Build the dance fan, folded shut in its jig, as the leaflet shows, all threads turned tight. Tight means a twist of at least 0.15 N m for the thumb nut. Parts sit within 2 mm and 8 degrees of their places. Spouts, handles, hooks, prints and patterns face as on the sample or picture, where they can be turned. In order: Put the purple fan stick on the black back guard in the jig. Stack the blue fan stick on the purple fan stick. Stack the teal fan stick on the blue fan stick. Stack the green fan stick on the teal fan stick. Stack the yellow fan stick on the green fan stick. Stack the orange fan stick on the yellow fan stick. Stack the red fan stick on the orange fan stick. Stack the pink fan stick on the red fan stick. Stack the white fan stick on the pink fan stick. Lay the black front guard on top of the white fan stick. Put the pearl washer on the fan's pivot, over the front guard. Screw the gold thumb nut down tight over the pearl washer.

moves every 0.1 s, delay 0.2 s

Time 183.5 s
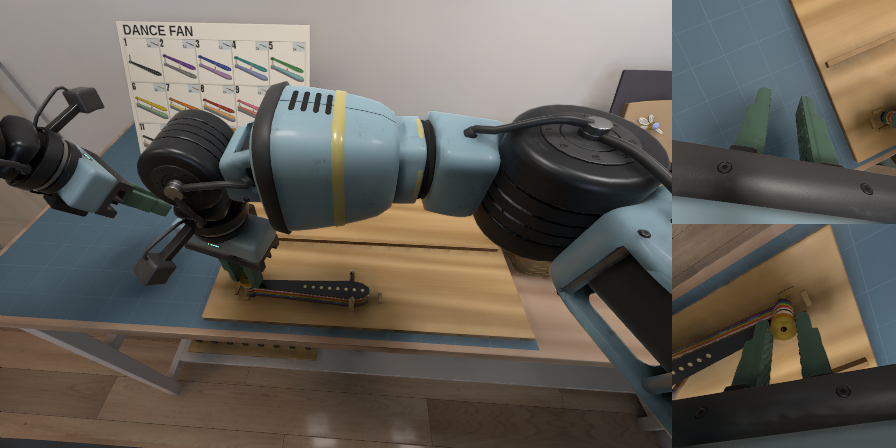C549 R468596305500600500407500537022e544538293 L432581328531587539578500437024e361543252

R500500500500523500500
R500500500500546500500e498495500
R500500500500553500500
R500500500500553500500
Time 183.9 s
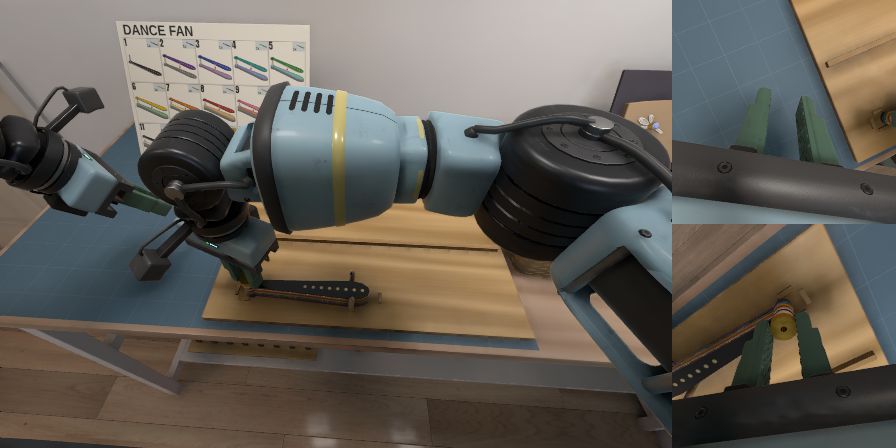C549 R468596305500600500419500559022e544537293 L432581328531587539578500437024e361543252

R500500500499554500500
R499500500499555501500
R499500500500555501500
R500500500500551500500
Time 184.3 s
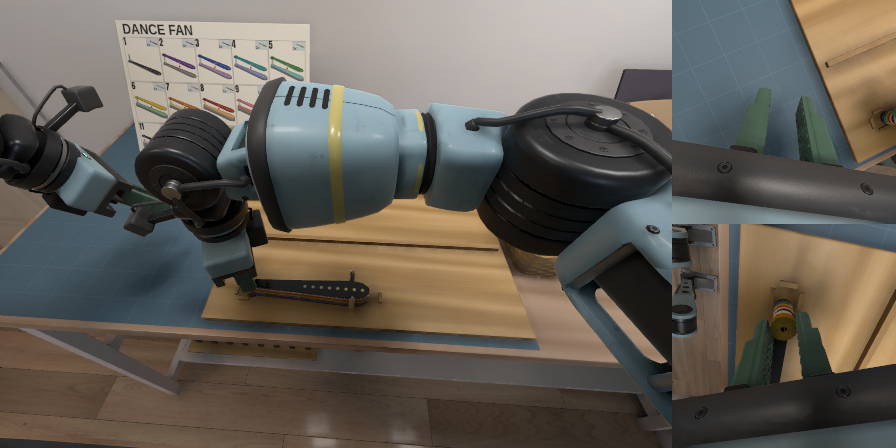C549 R468596305501600500487500599022e544536293 L432581328531587539578500437024e361543252

R500500500500531500500
R500500500500511500500
R500500500500502500500
hold
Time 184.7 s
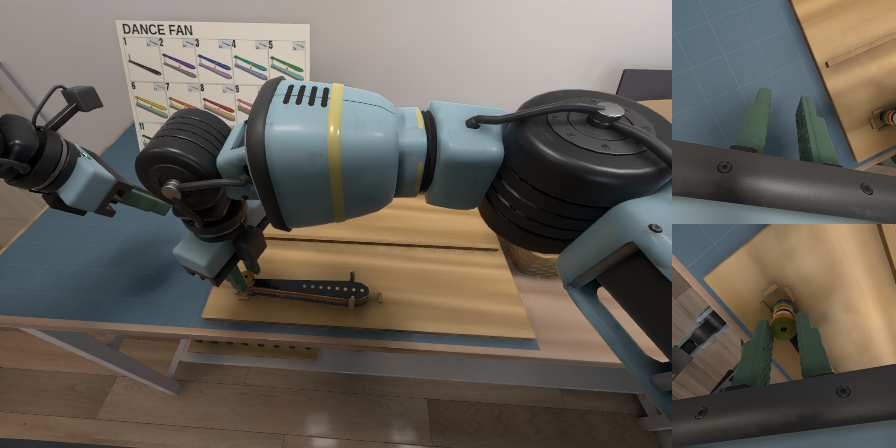C549 R468596305500600500545500589022e544535293 L432581328531587539578500437024e361543252

hold
R500500500500523500500
R500500500500546500500
R500500500500554501500
